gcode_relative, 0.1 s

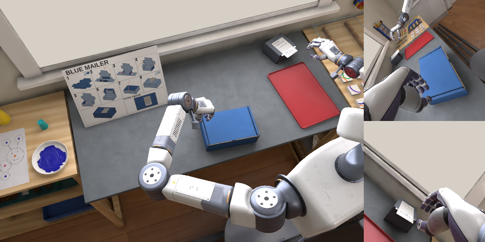R 599 -491 159, 64 11 -76, 75 12 65, 26, tips 15 26 125, 21 67 125, 4 67 125, -13 68 121, -28 70 110. L 526 139 155, 0 0 -100, 7 100 0, 14, tips 15 -32 125, 21 -61 126, 4 -62 125, -12 -62 122, -28 -65 109. Base. Camera 20 509 1349, 40 -21 -89, -47 -88 0

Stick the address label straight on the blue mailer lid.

T1 G91 G1 X4.4 Y2.7 Z-13.5 A0.1 B-3.5 C-0.1 S26.1
T2 G91 G1 X0.0 Y0.0 Z0.0 A0.0 B0.0 C0.0 S14.7
